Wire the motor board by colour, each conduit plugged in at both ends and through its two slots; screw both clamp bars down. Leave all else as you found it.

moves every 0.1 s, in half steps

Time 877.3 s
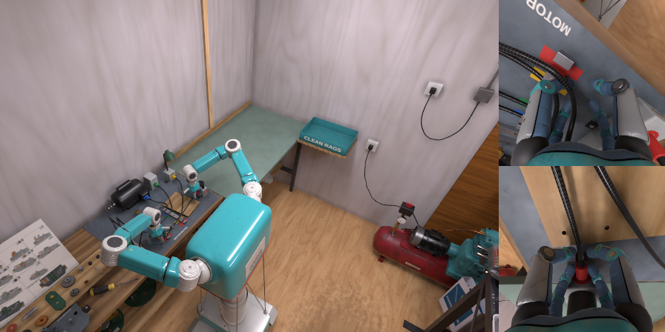C541 R428831562506599510480491598029t500478623i521500623m500520623r479500623e487758589 L388834481500600501574501433037t500525623i524500623m500475623r475500623e372757414

Rt500499500i502500500m500505500
Ri499500500 Li498500500m500501500
Rm500505501r497500500
Rt500501500 Li499500500
hold
Rm500505501
R505496504r497500501
R504480502m500505501 Lm500501501
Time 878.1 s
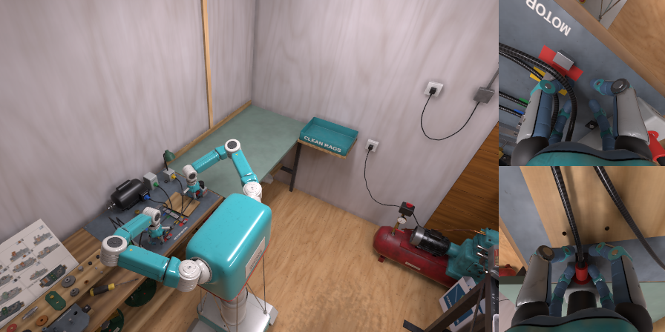C541 R428831562506599510480491598031t500477623i523500623m500522622r478500622e487758589 L388834481500600501574501433036t500525623i524500623m500475623r475500623e372757414

R502464499
R496452489m500505501 Li499500500
R489444476m500501501r501500500
R478434462500498500500m500498500r502500500e476466479 Li500500499
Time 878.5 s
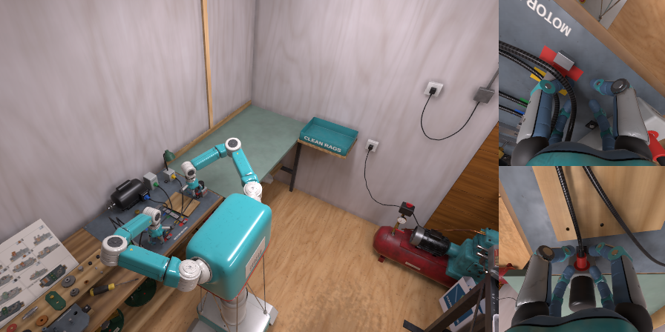C541 R426822560506599510480491598035t500477623i523500623m500526623r475500623e486754587 L388834481500600501574501433036t500525623i524500623m500475624r475500623e372757414

R473432453499492498500m500496500
R477446451497476499500 L501498497m500500499
R484464456496458498500 L500498496
R490480462494444497500 L500498496502502499500i499500500
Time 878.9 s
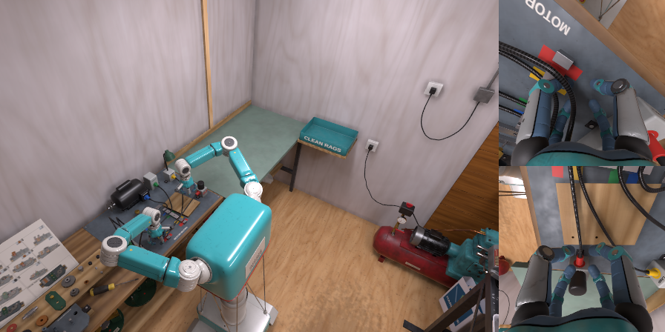C541 R421811551505599510467493594032t500477623i523500623m500523624r477500623e480749582 L388834481500600501574501433036t500525623i525500623m500476623r475500623e372757414

R492492463494434497500 L498498492
R493498465494428497500 L497496490502500499500
R494498466495428499500e484506493 L495496491503500498500
R494496466495430499500e486502492 L495496491
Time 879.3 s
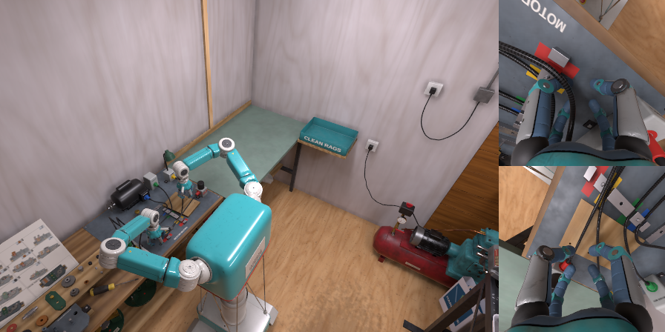C541 R419810542503600507421498561032t500477623i523500623m500523623r477500623e476750581 L387834480501600503574501433036t500525623i526500623m500476623r475500623e371757411

R494496466495430499500e484508493 L496496489503500498500i497500500
R494496466495428499500e485510495 L496496489503500498500
R494496466495428499500e485510495 L496498489503502498500
R494498466496430500500e484510493 L498498492
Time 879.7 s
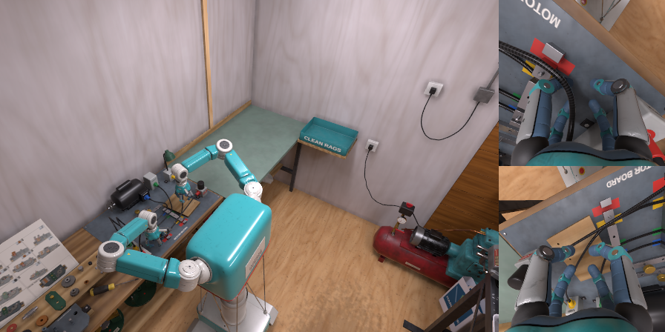C541 R417810535502600504401501512032t500477623i523500623m500523623r477500623e472752579 L386834478503600505574501433036t500525623i526500623m500476623r475500623e371758408

R493498465496428500500e484510493 Li496500499
R494496466496428500500
R494496466497430502500
R494498466495428503500
